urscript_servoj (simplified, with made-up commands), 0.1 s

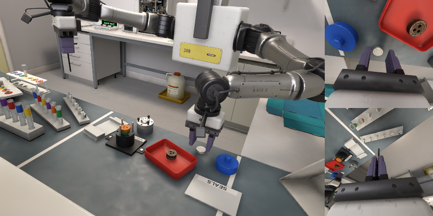R joints 102 40 -88 80 98 -101 -113, 602 -271 239, 0 0 -100, -44 -90 0, 3. L joints 81 42 -87 96 83 -88 56, 553 217 42, 0 1 -100, 4 -100 -1, 40. Torso joints 221. Base. Camera 1070 363 414, -78 -43 -46, -51 86 6
right: servoj([1.7864, 0.7036, -1.5411, 1.3895, 1.7053, -1.7626, -1.9794])
right: rq_move(246)
left: servoj([1.4138, 0.7290, -1.5227, 1.6717, 1.4422, -1.5282, 0.9807])
left: rq_move(147)
set_torso([0.221])
set_base([0.000, 0.000, 0.0000])

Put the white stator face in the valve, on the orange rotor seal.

right: rq_move(255)
left: servoj([1.4108, 0.7287, -1.5237, 1.6694, 1.4399, -1.5263, 0.9785])
set_base([0.000, 0.000, 0.0002])
